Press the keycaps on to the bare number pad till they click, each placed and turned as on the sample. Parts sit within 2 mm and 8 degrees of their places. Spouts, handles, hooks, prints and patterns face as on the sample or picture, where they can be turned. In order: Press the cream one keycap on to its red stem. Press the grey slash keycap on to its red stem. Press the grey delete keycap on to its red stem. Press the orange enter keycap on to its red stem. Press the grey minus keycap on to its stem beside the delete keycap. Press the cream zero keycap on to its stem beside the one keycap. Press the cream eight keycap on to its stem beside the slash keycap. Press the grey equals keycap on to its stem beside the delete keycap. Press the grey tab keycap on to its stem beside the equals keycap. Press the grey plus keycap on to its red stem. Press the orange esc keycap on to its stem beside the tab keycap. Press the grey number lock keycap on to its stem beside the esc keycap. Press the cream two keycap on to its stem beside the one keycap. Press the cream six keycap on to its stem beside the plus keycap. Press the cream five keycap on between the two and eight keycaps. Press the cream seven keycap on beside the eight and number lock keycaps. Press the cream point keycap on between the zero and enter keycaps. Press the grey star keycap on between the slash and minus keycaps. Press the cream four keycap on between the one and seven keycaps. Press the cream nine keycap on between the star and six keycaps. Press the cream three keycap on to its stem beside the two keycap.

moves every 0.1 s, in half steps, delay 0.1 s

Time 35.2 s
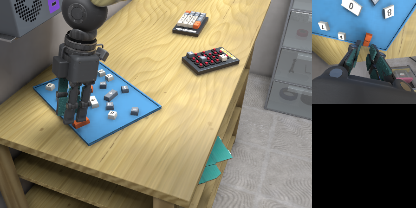C537 R458625405479597485560500420025e564493410

R503516500
R501514499
R501510499
hold
hold
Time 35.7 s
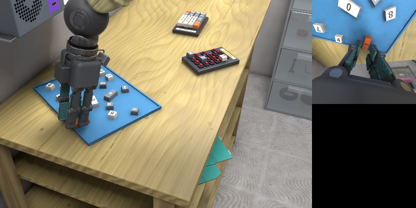C537 R458628405479597484560500420025e563495411

R500500500500500500485
hold
hold
hold
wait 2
R500486500500500500490
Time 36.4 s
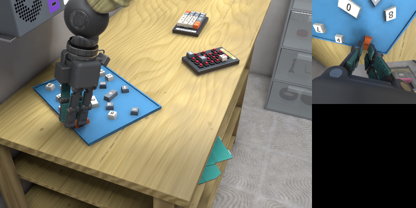C537 R458628405479597484560500420015e563495411

R500472500
R505462503
R515462511
R535470530500502500500
R555480550500504500500
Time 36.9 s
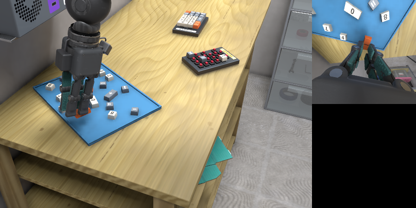C537 R460621407479597485560500420015e567491411

R572488570500506500500
R583496579
R587500580500504497500
R584500580500506497500
R584500580500506500500
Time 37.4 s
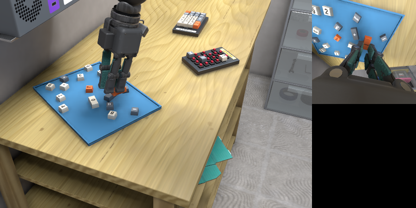C537 R479619424478596485557500418015e583484423

R587500580500506500500
R588500582500506497500
R586500582500506497500
R584500580501504499500e566492535
R586500582501504499500
